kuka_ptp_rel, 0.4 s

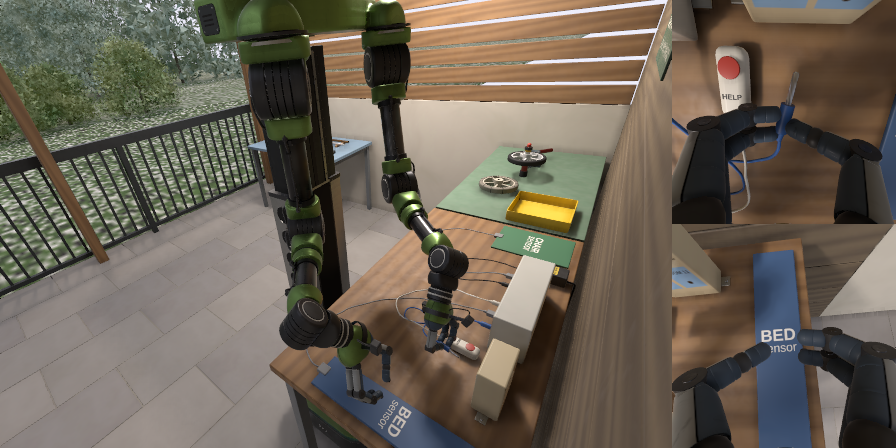R joints 49 -12 106 52 -102 37, 413 -380 926, 59 -1 -81, -2 -100 0, 26, tips 0 -22 129, 12 21 131, -12 21 131. L joints -41 12 73 33 -56 109, 456 -150 850, 19 -3 -98, -11 -99 1, 5, tips 0 10 127, 12 -11 130, -12 -12 130. Torso joints 754. Base. Camera 634 -726 1574, -57 65 -50, 78 61 -9

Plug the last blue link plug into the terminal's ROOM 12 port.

R: PTP_REL {A1 0.06, A2 -0.09, A3 0.13, A4 0.01, A5 -0.05, A6 -0.04}
R: GRIP(26.2)
L: PTP_REL {A1 1.53, A2 3.93, A3 -5.97, A4 -0.73, A5 2.40, A6 2.13}
L: GRIP(0.0)
L: SET_index({index_x 0.0, index_y 1.0, index_z -0.1})
